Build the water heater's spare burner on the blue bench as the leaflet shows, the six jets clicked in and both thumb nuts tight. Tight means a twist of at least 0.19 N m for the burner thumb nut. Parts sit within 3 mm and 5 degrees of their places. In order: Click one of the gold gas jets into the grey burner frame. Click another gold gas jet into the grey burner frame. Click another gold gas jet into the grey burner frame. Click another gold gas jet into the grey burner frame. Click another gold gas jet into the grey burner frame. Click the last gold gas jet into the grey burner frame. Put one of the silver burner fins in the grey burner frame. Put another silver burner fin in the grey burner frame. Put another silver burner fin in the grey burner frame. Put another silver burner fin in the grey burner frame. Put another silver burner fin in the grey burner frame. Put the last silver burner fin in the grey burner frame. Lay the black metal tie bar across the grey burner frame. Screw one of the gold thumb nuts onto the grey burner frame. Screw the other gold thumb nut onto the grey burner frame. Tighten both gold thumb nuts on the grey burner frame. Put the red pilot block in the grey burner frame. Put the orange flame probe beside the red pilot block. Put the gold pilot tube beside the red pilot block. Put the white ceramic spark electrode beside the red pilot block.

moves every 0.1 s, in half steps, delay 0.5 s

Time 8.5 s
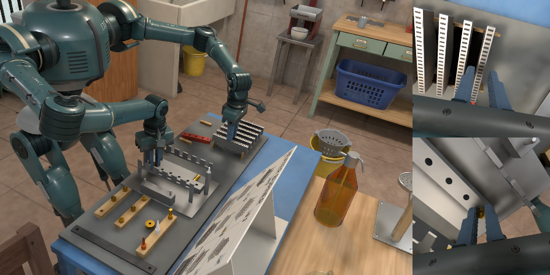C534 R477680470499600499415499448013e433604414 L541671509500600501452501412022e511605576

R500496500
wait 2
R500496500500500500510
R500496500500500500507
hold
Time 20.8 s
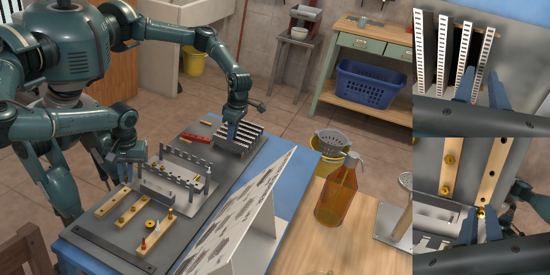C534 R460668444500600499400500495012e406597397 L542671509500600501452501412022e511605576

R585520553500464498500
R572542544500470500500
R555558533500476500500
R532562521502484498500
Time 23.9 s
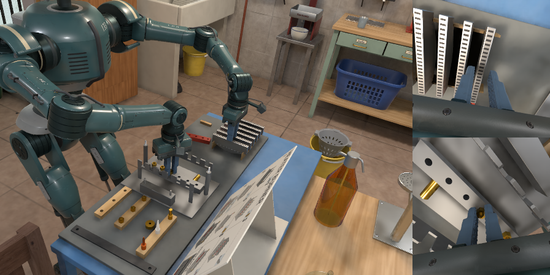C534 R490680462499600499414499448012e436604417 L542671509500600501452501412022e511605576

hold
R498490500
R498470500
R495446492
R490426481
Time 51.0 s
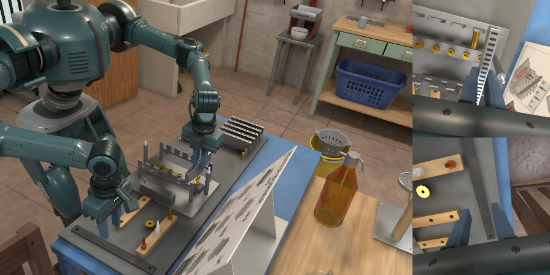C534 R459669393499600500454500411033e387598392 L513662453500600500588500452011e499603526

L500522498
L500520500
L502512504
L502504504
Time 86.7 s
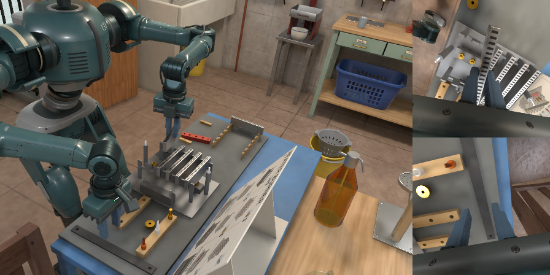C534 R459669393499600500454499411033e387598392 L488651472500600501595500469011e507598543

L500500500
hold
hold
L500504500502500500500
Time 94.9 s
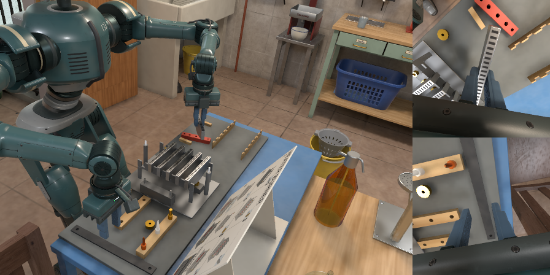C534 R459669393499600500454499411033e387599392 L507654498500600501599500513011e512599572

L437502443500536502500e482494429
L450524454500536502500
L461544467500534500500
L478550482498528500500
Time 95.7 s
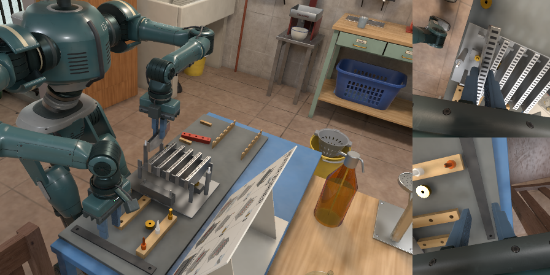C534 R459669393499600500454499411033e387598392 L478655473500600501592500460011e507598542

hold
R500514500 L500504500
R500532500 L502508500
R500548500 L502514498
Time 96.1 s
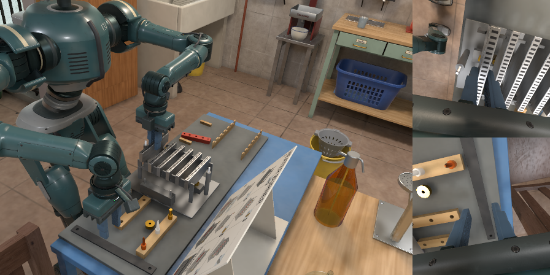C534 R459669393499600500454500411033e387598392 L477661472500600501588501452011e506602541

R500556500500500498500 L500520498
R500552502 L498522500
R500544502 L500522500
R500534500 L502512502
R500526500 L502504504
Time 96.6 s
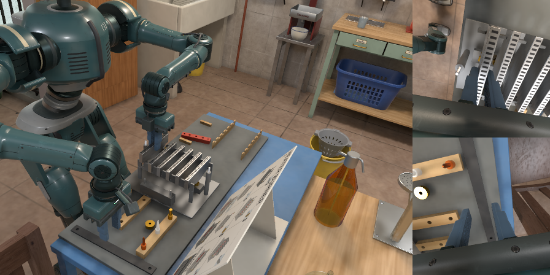C534 R459673393499600500454500411033e388601392 L477663472500600501588500452011e506603541

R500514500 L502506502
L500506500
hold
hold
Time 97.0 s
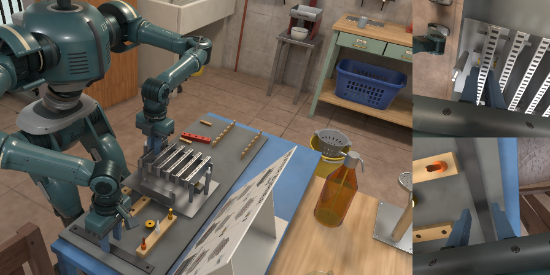C534 R459684393499600500454500411033e389604393 L477667472500600501588501452011e506605541

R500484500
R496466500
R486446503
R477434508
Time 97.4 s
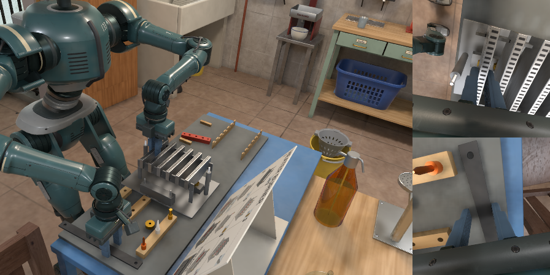C534 R459686393500600500454500411033e390605393 L478668472500600501588500452011e506605541

R469432511
R467440511
R473468508e474486498
R482496506e486492499
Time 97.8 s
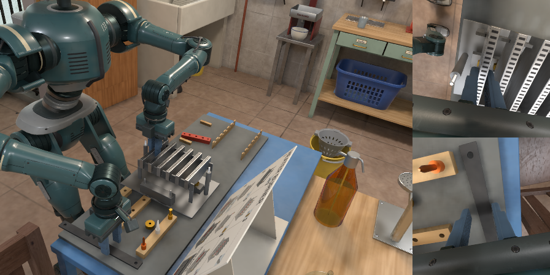C534 R458682393500600500454500411033e387603392 L478668472500600501588500452011e506605541

R492508503
R498504500
hold
hold
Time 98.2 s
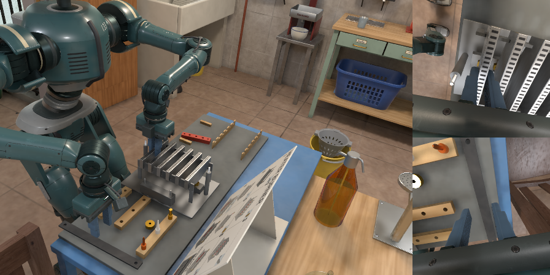C534 R452668395500600500454500411033e378599392 L478668472500600501588500452011e506605541

R500514500
R500532500
R500548500
R500556502500500502500
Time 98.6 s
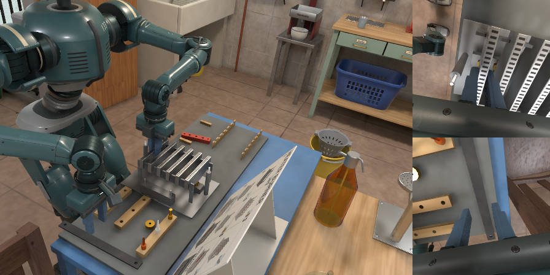C534 R450669396500600500454500411033e378598392 L478668472500600501588500452011e506605541

R500552502
R502544502
R500534500
R498528500
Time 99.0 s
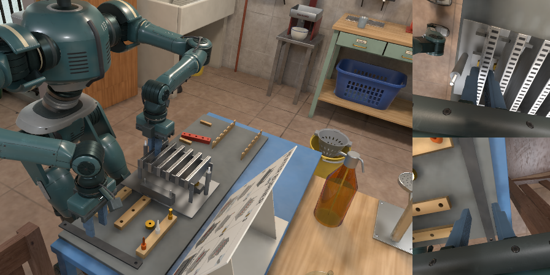C534 R450675396499600500454500411033e379600392 L478668472500600501588500452011e506605541

R500514500
hold
hold
R500502500500498500466 L500502500500500500510
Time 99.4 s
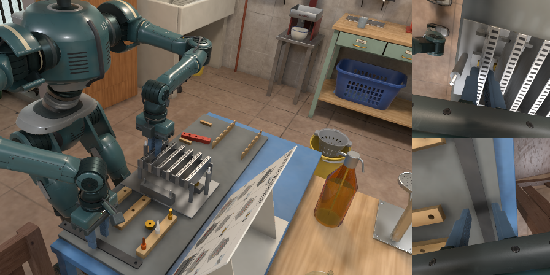C534 R450685396498600500454500411033e381604392 L478668472500600501588500452011e506605541

L500502500500500500508
R500500500500500500500 L500502498
hold
R500498500 L500496500
R500480500 L500478500
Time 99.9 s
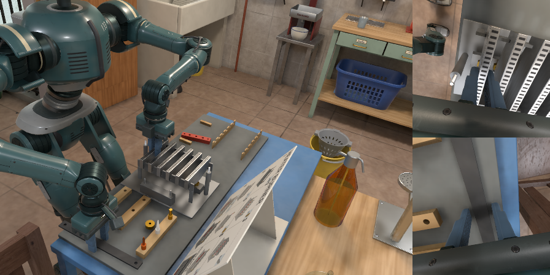C534 R450686396499600500454500411033e382604392 L478668472500600501588500452011e506605540

R502456502 L500456502
R507430511 L503434514
R514416523e502470498 L511422529500496500518
R528416540e520472498 L518430547500484500500
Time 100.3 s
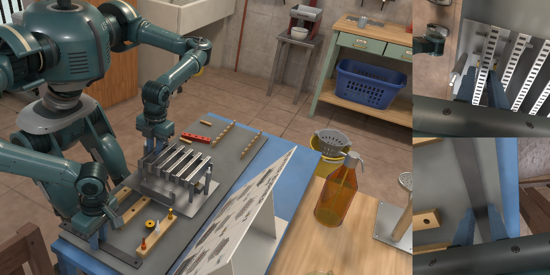C534 R450686396499600500455500411022e381604392 L477668472500600501588500452019e506605540

R539430557e538476503 L523450562500472500500
R548448572500502500500e557480505 L529468580500466500500
R553464580 L532480594500464500500
R556472586 L535486601500464500500
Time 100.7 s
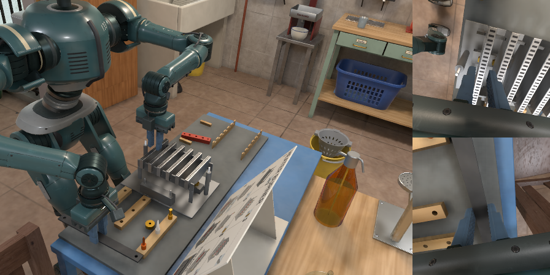C534 R451676398499600500455500411022e380600392 L478657474500600501588500452020e508598544

R556476586 L534488597500464500500
R558478585 L534496591500464502500
R557480583500502500500 L529506580502468502500
R555480584e579484535 L519524553502480500500
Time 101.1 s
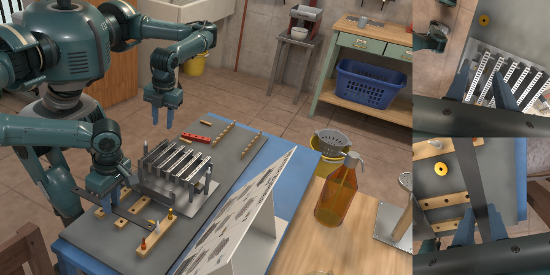C534 R460662411499600500454499411022e392596393 L484647489500600500596500472037e512594562

R555478584 L510534525
R555478584500502498500 L503526510
R553480584
R553488580
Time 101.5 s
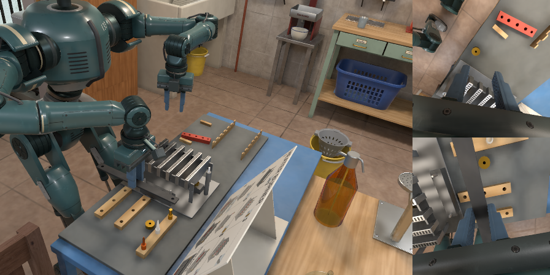C534 R473657429499600500453499412022e409594398 L491645510500600500600500499037e511595584

R549498574
R530518550
R514532521
R504524504
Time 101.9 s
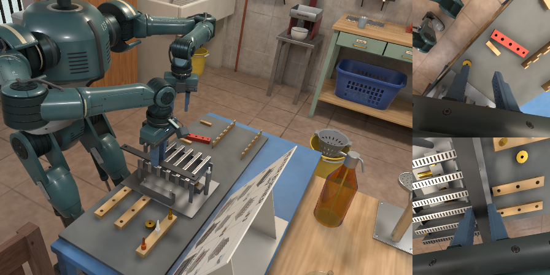C534 R485653447499600499452498412022e426591408 L493651515500600501600500504037e510597588

hold
hold
hold
R500502500
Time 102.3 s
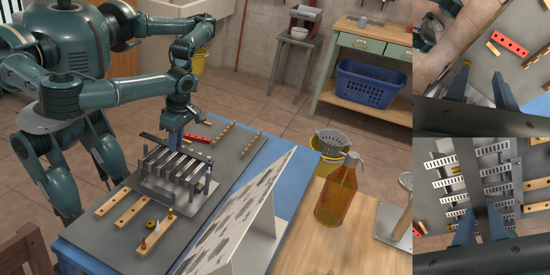C534 R494654460499600499452498412022e436593416 L493651515500600501600500504037e510597588

R500506502
R500510502
R500512500
R500516500
R500518500
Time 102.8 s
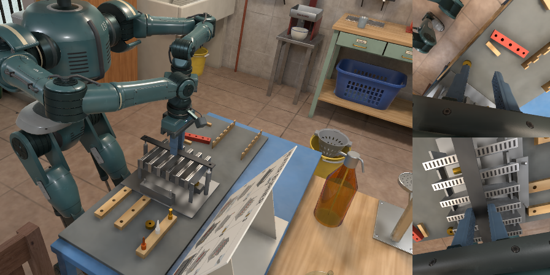C534 R494657460499600499452499412022e436594416 L493651515500600501600500504037e510597588

R500516500
R500514500
hold
hold
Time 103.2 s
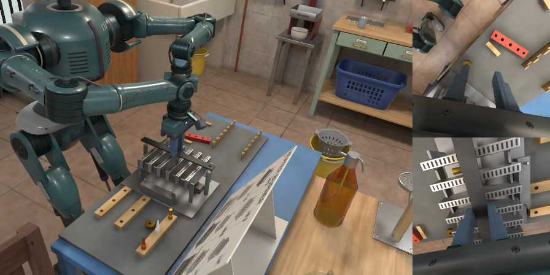C534 R494659461499600499452499412022e436596417 L493651515500600501600500504037e510597588

R500502500500500500510
hold
hold
hold
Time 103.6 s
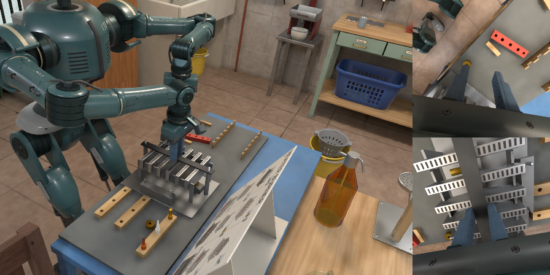C534 R494662461499600499452499412022e436597417 L493651515500600501600500504037e510597588

R498498502 L500502498500498500500
R498480500 L495514490500490500500
R499460492500500500505 L490530481500482500500
R491456465500498500500 L486546473500474500500
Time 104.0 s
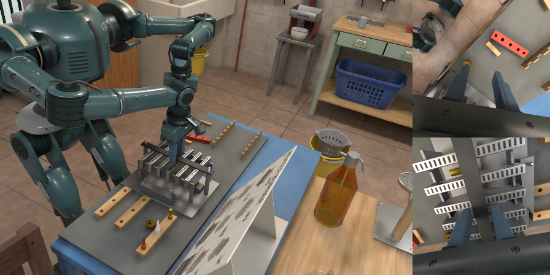C534 R494663461499600499452499412031e436597417 L493651515500600501600500504037e510597588

R482468435500496500500e461478463 L483554467500468500500
R479496414500496500500e450490456 L479558464500466500500
R476522404500494500500 L479558464498466500500e502528456
R474536402500494500500 L483560469498468500500e501526466
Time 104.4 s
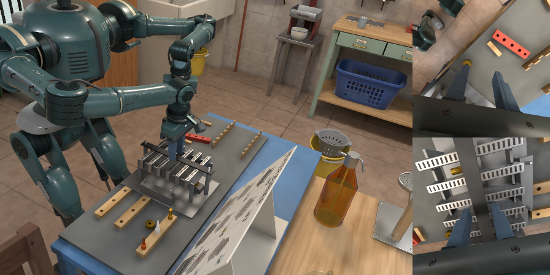C534 R494658460499600499452499412035e436595416 L492654513500600501599500512037e510599585

R474538404500496500500 L488560477500468500500
R473538400500496502500 L491556485500474500500
R476540404500494500500 L495544492500484500500
R479552418 L498524498500492500500
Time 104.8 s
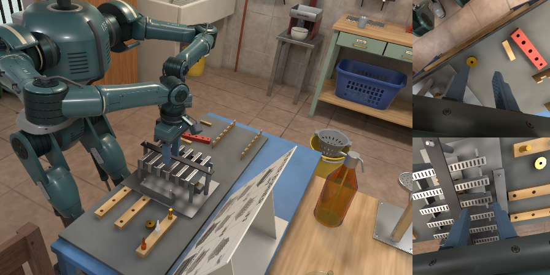C534 R489657443499600499455499411037e425593407 L488666506500600501593500536037e511605576

R482564435500496500500
R489562461
R494550482
R499528494
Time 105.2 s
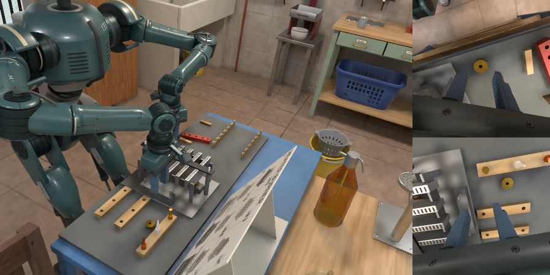C534 R483665422499600500459500409037e414598400 L486678502499600501585500553037e511611571

hold
R500500502
hold
L502502500
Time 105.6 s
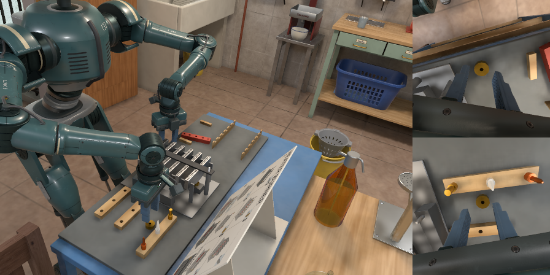C534 R480678413499600500460500408037e410603398 L486679502500600501584500554037e511612571

L502514500
L500526500
L500528500498500500500
L500526500
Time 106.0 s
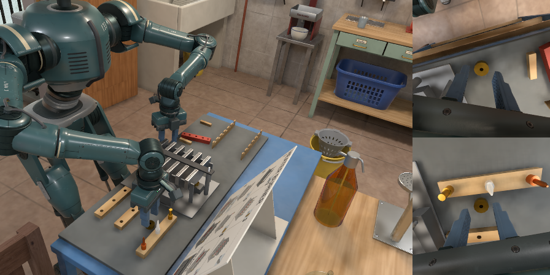C534 R480679413499600500460500408037e411604399 L486679502500600501584500554037e511612571

L500516500
hold
hold
L500500500500500500463
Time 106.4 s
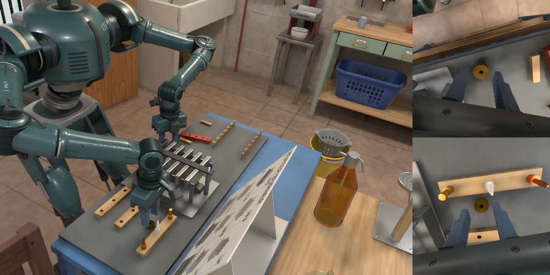C534 R480679413499600500460500408037e411604399 L486683502499600500584500554037e510614572

hold
hold
hold
hold
hold
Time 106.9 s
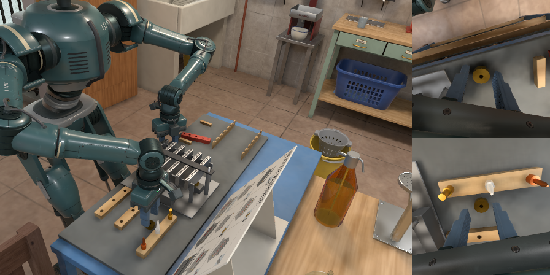C534 R480679413499600500460500408037e411604398 L486685502500600500584500554037e510615572

L500496500500498500500
L500478500500494500500
L498456498500490500500
L493436491500480500500
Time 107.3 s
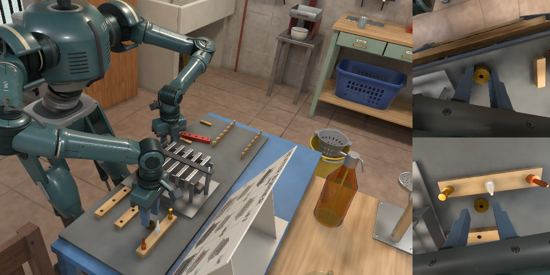C534 R480679413499600500460500408037e411604399 L486685502500600500584500554024e510615572

L491426485500472500500
L488440483502468500500
L488458483502466500500
L490470483500464500500
L488474481500464500500
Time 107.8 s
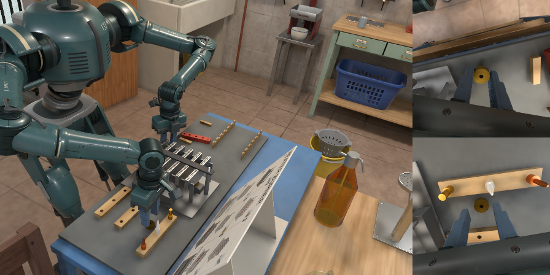C534 R480679413499600500460500408037e411604399 L486679502500600500581500559024e511612571

L488476481500462500500
L488476479500462500500e500488476
L486478477500462500500e500486474
L484478475500464500500
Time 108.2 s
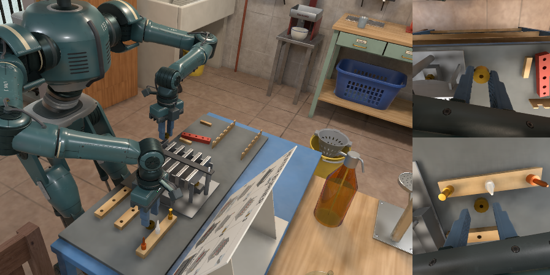C534 R480679413499600500460500408037e411604399 L483667498500600500564500577024e511608567

L484478473500464500500
L484480473500462500500
L484482473500462500500
L484480473500464500500
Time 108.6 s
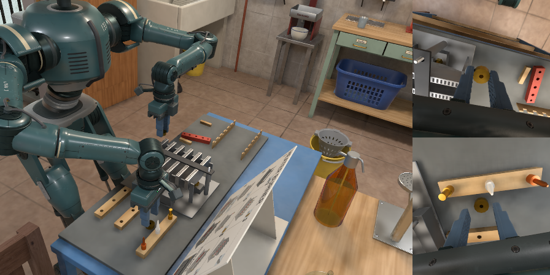C534 R480679413499600500460500408037e411604399 L481662493500600500539500592024e511606561

L484480473500462500500
L484480473500462500500
L484482475500462500500
L484484475500462500500
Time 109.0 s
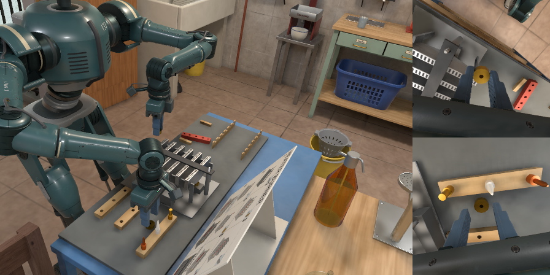C534 R480679413499600500460500408037e411604399 L477657488500600501512500599024e510604554

L486490477500464500500
L488500481498464500500
L491518485498470500500
L491530489500476502500
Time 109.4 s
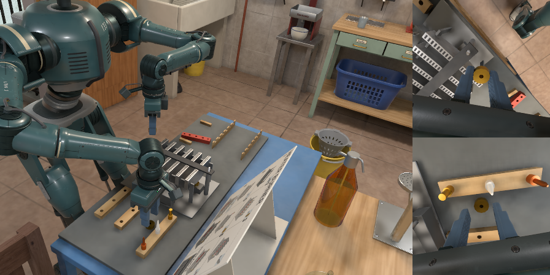C534 R480679413499600500460500408037e411604399 L473653482500600501483499599024e508602547

L496522494
L500508498500496500500
hold
hold
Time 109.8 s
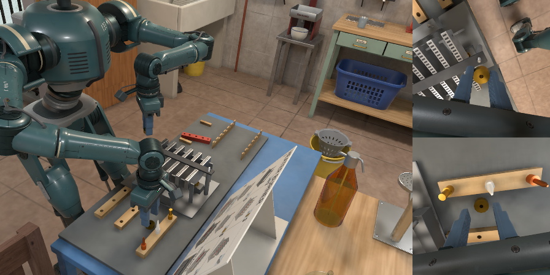C534 R480679413499600500460500408037e411604399 L471652477500600500457500590024e507603542

R500514498500502500500 L500504500
R500526498 L502510500500500498500
R500532500500502500500 L502512500
R500528500 L500512500
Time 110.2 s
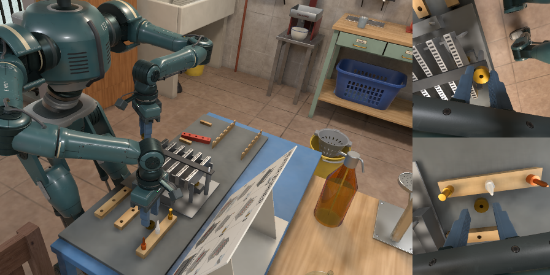C534 R480679413499600500460500408037e411604399 L470656476499600500449499586024e506604542

R500516500 L500512500
L500512500
L500508500
hold
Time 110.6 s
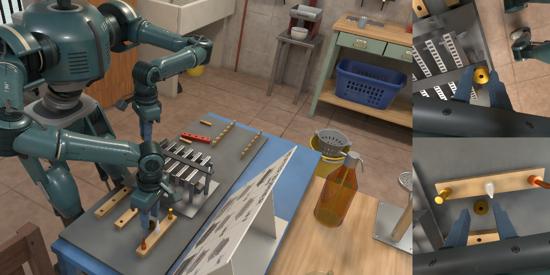C534 R480682412499600500459500409037e411606399 L470657476500600500449500586024e506605542

hold
R500500500500500500463
hold
hold
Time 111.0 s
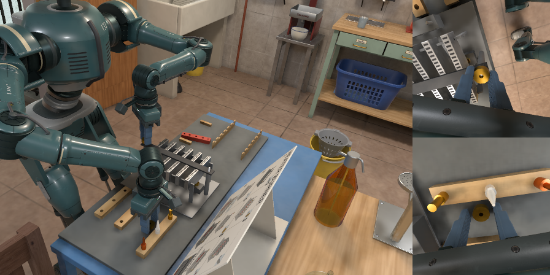C534 R480685413499600500459500409037e411607399 L470659476500600500449500586023e506606542

hold
hold
hold
R502488500
R502466500
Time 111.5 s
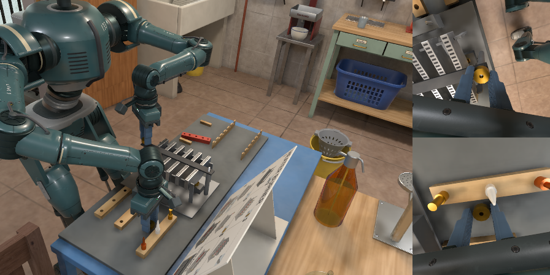C534 R480685413499600500459500409025e411607399 L470659476500600500449500586023e506606542

R513444511500498500500
R532428527500494502500
R550428546500490502500
R563436559500486500500e565468535
R570446566500484500500
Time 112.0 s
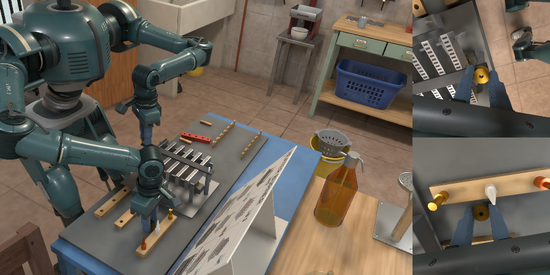C534 R480683413499600500459500409025e411606399 L470659476500600500449500586023e506606542

R574448566500486500500
R574448566500486500500
R572448566500484498500
R570456564498484498500
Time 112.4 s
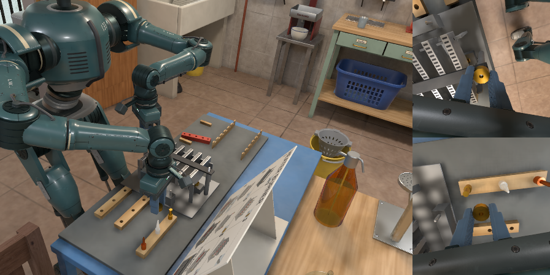C534 R488669420499600500464500407025e420599403 L470659476500600500449500586023e506606542

R572464564500484500500
R557488553500488500500
R533522529
R513534509
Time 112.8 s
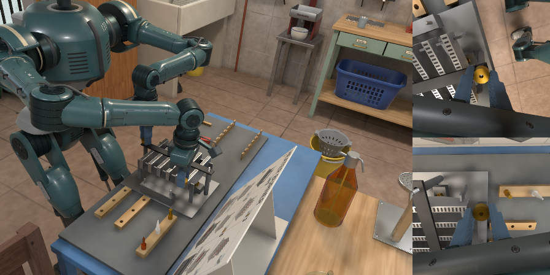C534 R505657434499600500475500403025e436595416 L470659476500600500449500586023e506606542

R504520502
hold
hold
hold
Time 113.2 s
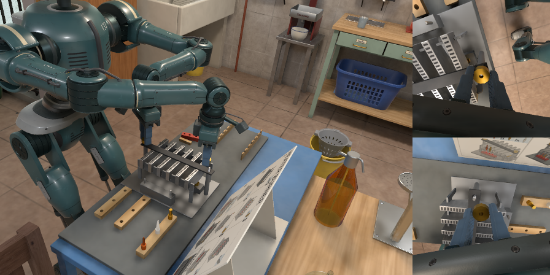C534 R518652446499600499485499401025e447595431 L470659476500600500449500586023e506606542

R500504498
R502506498
R502510498
R500512500
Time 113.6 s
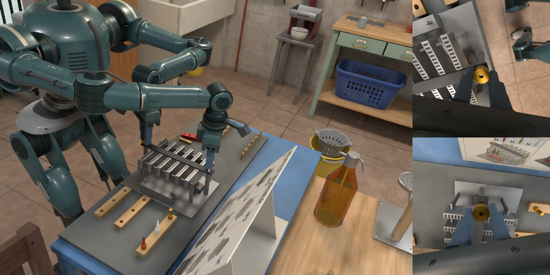C534 R519655447499600499485499401025e447596431 L470659476500600500449500586023e506606542

R500514500
R500512500
R500508500
R500504500
hold
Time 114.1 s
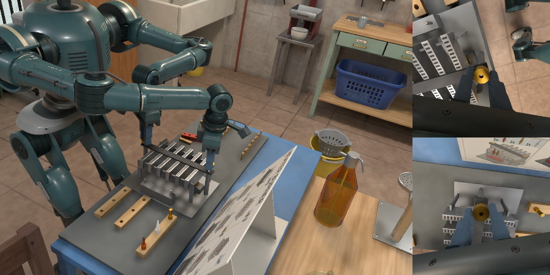C534 R519657447499600499485499401025e447597431 L470659476500600500449500586023e506606542

hold
R500504500500544500500 L500506500500544500500
R500504500500586500500 L500506500500588500500
R500504500502602500500 L500506500500602500500
